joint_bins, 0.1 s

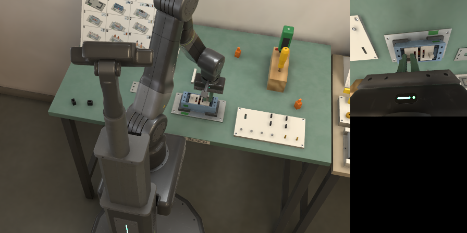R joints 22 31 118 4 27 155, 348 -179 75, 8 0 -100, 0 100 0, 9. Torso joints 509. Base. Camera -758 -253 1432, 59 11 -80, 20 -98 2

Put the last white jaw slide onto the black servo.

127 129 127 125 131 132 0 128 128 128 128
